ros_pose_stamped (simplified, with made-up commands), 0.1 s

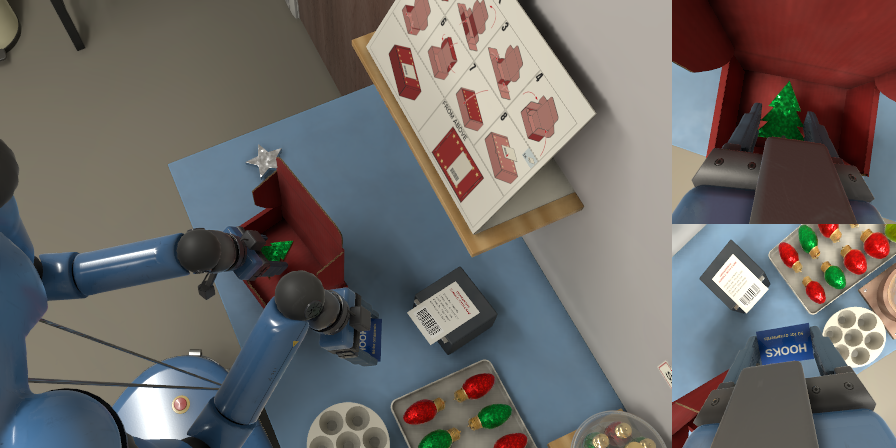R 486 -124 188, 39 -24 -89, -53 -85 0, 72. L 418 145 80, 53 7 -84, 13 -99 0, 61. Base. Camera 289 -461 1479, 18 39 -90, 88 -48 -3
right_pose: {position: {x: 0.4865, y: -0.1238, z: 0.1881}, orientation: {x: 0.935, y: -0.266, z: 0.227, w: 0.066}}
right_gripper: {position: 0.0721}
left_pose: {position: {x: 0.4178, y: 0.1451, z: 0.0803}, orientation: {x: -0.958, y: -0.062, z: -0.280, w: 0.018}}
left_gripper: {position: 0.0611}
base: {forward: 0.0000, left: 0.0000, turn_left: 0.000}

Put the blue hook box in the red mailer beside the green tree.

right_pose: {position: {x: 0.4856, y: -0.1236, z: 0.1887}, orientation: {x: 0.935, y: -0.266, z: 0.228, w: 0.065}}
right_gripper: {position: 0.0706}
left_pose: {position: {x: 0.4130, y: 0.1195, z: 0.0470}, orientation: {x: -0.956, y: -0.066, z: -0.284, w: 0.020}}
left_gripper: {position: 0.0588}
base: {forward: 0.0000, left: -0.0001, turn_left: 0.000}
